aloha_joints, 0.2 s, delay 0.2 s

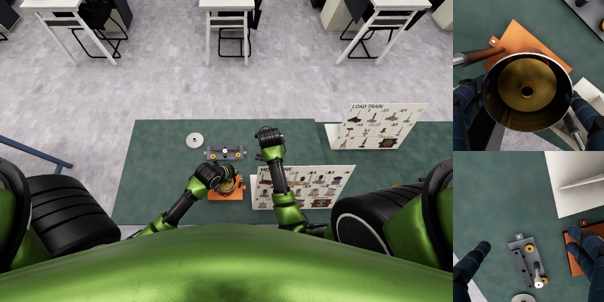R joints -11 -9 115 -16 -68 -156, 461 -173 181, 0 0 -100, -98 20 0, 102, tips 0 -60 145, 12 59 147, -12 59 147. L joints -41 -22 119 12 -59 160, 301 6 148, 0 0 -100, 54 -84 0, 100, tips 0 58 146, 12 -59 147, -12 -59 147. Torso joints 805. Base. Head 0 66. Camera 92 0 968, 41 0 -91, 0 -100 0
[-0.709, -0.383, 2.083, 0.216, -1.033, 2.799, 0.80, 0.000, 0.058, 0.146, 0.012, -0.059, 0.147, -0.012, -0.059, 0.147, -0.196, -0.163, 1.999, -0.271, -1.191, -2.727, 0.81, 0.000, -0.060, 0.145, 0.012, 0.059, 0.147, -0.012, 0.059, 0.147, 0.805, 0.000, 0.000, 0.000, -0.002, 1.149]

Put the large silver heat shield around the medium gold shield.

[-0.707, -0.383, 2.060, 0.221, -1.010, 2.792, 0.68, 0.000, 0.031, 0.146, 0.012, -0.036, 0.148, -0.012, -0.037, 0.148, -0.196, -0.163, 1.999, -0.271, -1.191, -2.726, 0.81, 0.000, -0.060, 0.145, 0.012, 0.059, 0.147, -0.012, 0.059, 0.147, 0.805, 0.000, 0.000, 0.000, -0.001, 1.149]
